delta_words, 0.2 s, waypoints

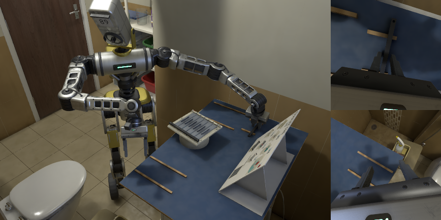R -138 827 840, 3 87 -50, -100 0 -7, 72. L 488 943 1163, 19 95 25, 79 0 -61, 26. Base. Camera 1810, -1 58 81, 100 1 0

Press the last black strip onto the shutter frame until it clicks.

R right 0 L down 3 B500500500
